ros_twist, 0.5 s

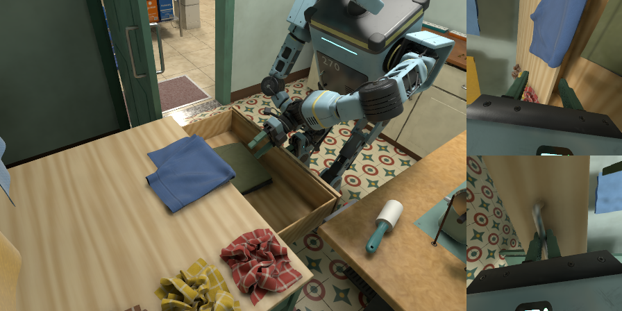R 354 -2 61, 98 0 -21, 21 0 98, 12. L 596 83 269, 89 -1 -46, -46 0 -89, 60. Base. Camera 1137 684 974, -44 -59 -68, -82 56 4

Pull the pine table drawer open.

right_twist: {linear: {x: -0.013, y: 0.000, z: 0.000}, angular: {x: 0.00, y: 0.00, z: 0.00}}
right_gripper: {position: 0.000}
left_twist: {linear: {x: 0.000, y: 0.000, z: 0.000}, angular: {x: 0.00, y: 0.00, z: 0.00}}
left_gripper: {position: 0.060}
cmd_vel: {linear: {x: 0.000, y: 0.000}, angular: {z: 0.000}}
